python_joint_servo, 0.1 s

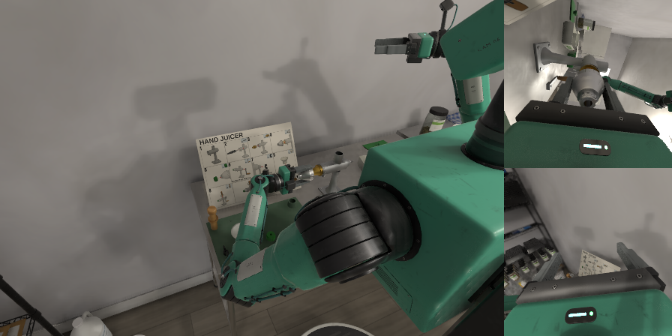R joints 61 48 -14 134 -105 66 28, 496 -168 617, 67 73 -10, 73 -68 -5, 110. L joints 24 18 -35 87 -66 59 8, 562 -34 143, -1 -100 0, 0 0 100, 57. Torso joints 764. Base. Camera -122 471 796, 74 -29 -60, -37 -93 -1
right.servo_j([1.068, 0.830, -0.236, 2.335, -1.834, 1.155, 0.496])
right.gripper.move(0.110)
left.servo_j([0.423, 0.317, -0.613, 1.515, -1.158, 1.023, 0.141])
left.gripper.move(0.057)
torso.move(0.764)
base.move(0.000, 0.000, 0.000)

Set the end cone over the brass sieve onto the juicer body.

right.servo_j([1.067, 0.830, -0.235, 2.335, -1.833, 1.155, 0.495])
left.servo_j([0.435, 0.301, -0.626, 1.507, -1.165, 1.019, 0.148])
left.gripper.move(0.044)
